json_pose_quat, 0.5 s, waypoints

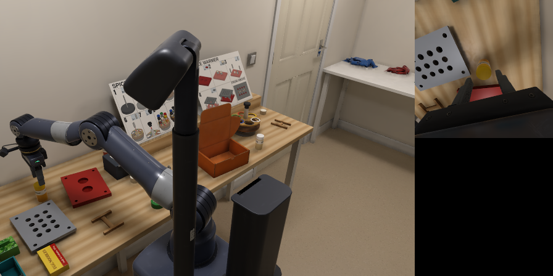R 669 219 102, 0 -1 -100, 100 -7 0, 54. Base. Camera -466 547 902, 57 -64 -50, -73 -69 5
{"arm": {"position": [0.669, 0.219, 0.102], "rotation": [0.001, 0.732, 0.682, -0.004], "gripper": 0.054}, "base": [0.000, 0.000, 0.000]}

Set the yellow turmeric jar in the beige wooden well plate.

{"arm": {"position": [0.670, 0.221, 0.074], "rotation": [0.003, 0.732, 0.682, -0.002]}}
